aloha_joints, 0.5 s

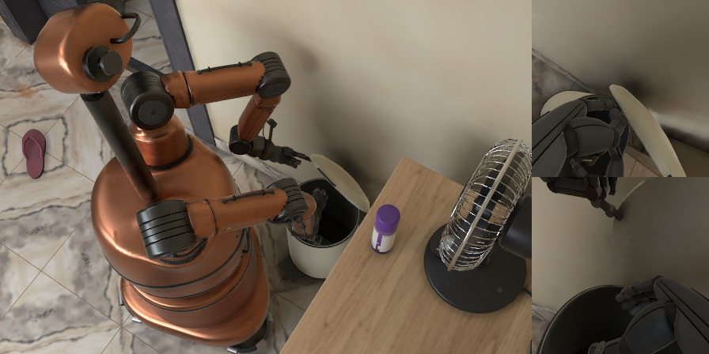R joints -5 116 -15 63 128 41 -140, 398 92 401, -22 43 -88, 84 54 6, 58, tips 13 4 105, 18 75 105, 3 75 105, -10 75 102. L joints 13 95 -23 108 -27 -81 135, 409 157 539, 77 -64 -4, -26 -38 89, 0, tips 27 -66 79, 24 -93 101, 4 -33 54, -8 -32 49. Torso joints 14. Camera 232 -766 2291, 2 46 -89, 98 -20 -8
[0.224, 1.661, -0.402, 1.890, -0.464, -1.414, 2.363, 0.00, 0.027, -0.066, 0.079, 0.024, -0.093, 0.101, 0.004, -0.033, 0.054, -0.008, -0.032, 0.049, -0.093, 2.025, -0.261, 1.095, 2.237, 0.709, -2.450, 0.72, 0.013, 0.004, 0.105, 0.018, 0.075, 0.105, 0.003, 0.075, 0.105, -0.010, 0.075, 0.102, 0.014]

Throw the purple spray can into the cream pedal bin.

[0.224, 1.661, -0.402, 1.889, -0.464, -1.414, 2.362, 0.00, 0.027, -0.066, 0.079, 0.024, -0.091, 0.102, 0.004, -0.033, 0.054, -0.008, -0.032, 0.049, -0.156, 1.736, -0.261, 1.595, 2.434, 0.828, -2.632, 0.72, 0.013, 0.004, 0.105, 0.018, 0.075, 0.105, 0.003, 0.075, 0.105, -0.010, 0.075, 0.102, 0.014]
